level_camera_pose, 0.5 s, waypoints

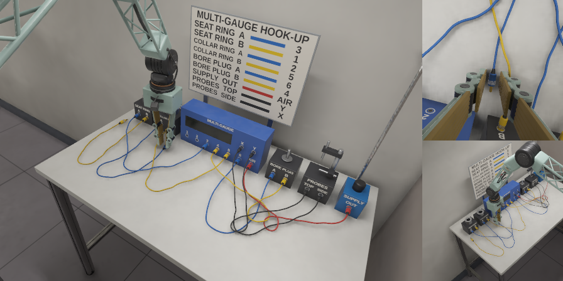R -135 708 886, 0 100 0, -92 0 39, 26. Base. Camera 754, 5 62 79, 100 -8 0
R466677471500600500408500539026 B500500500

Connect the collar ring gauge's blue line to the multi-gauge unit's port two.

R466682471
